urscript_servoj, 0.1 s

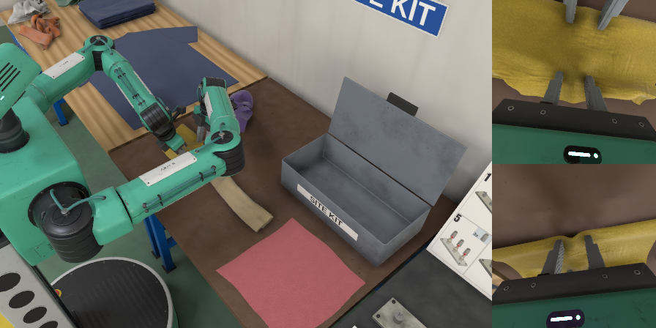R joints 90 4 -99 67 -71 91 -121, 593 56 16, -32 -2 -95, 5 -100 0, 34. L joints 90 27 -100 121 66 -84 100, 499 53 17, 32 2 -95, 6 -100 0, 35. Torso joints 513. Base. Camera 48 -903 1012, 42 56 -71, 78 -62 -2
servoj([1.5661, 0.0689, -1.7259, 1.1698, -1.2395, 1.5878, -2.1075]) # right
rq_move(177) # right
servoj([1.5742, 0.4763, -1.7409, 2.1099, 1.1565, -1.4707, 1.7428]) # left
rq_move(175) # left
set_torso([0.513])
set_base([0.000, 0.000, 0.0000])

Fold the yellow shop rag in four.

servoj([1.5622, 0.0678, -1.7282, 1.1676, -1.2418, 1.5849, -2.1093]) # right
rq_move(178) # right
servoj([1.5702, 0.4798, -1.7425, 2.1086, 1.1569, -1.4634, 1.7352]) # left
rq_move(176) # left
set_base([0.000, 0.000, -0.0001])
